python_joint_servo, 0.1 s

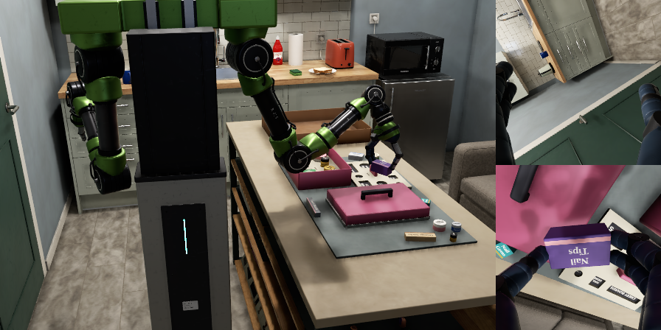R joints 76 17 108 -33 -105 -131, 145 -695 144, 5 4 -100, 76 64 6, 61, tips 0 -39 145, 12 39 146, -12 39 146. L joints 26 -3 142 0 -109 -48, 499 350 247, 89 -10 -45, -37 45 -81, 126, tips 0 75 145, 12 -74 147, -12 -74 147. Torso joints 688. Base. Camera -1467 -47 827, 92 -10 -38, -11 -99 -2
right.servo_j([1.331, 0.305, 1.888, -0.580, -1.825, -2.289])
right.gripper.move(0.061)
right.move_thumb(0.000, -0.039, 0.145)
right.move_index(0.012, 0.039, 0.146)
right.move_middle(-0.012, 0.039, 0.146)
left.servo_j([0.455, -0.052, 2.472, 0.004, -1.903, -0.831])
left.gripper.move(0.126)
left.move_thumb(0.000, 0.075, 0.145)
left.move_index(0.012, -0.074, 0.147)
left.move_middle(-0.012, -0.074, 0.147)
torso.move(0.688)
base.move(0.000, 0.000, 0.000)

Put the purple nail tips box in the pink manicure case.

right.servo_j([1.196, 0.213, 2.024, -0.528, -1.843, -2.373])
right.gripper.move(0.046)
right.move_thumb(0.000, -0.031, 0.144)
right.move_index(0.012, 0.031, 0.146)
right.move_middle(-0.012, 0.031, 0.145)
left.servo_j([0.456, -0.052, 2.472, 0.005, -1.902, -0.832])
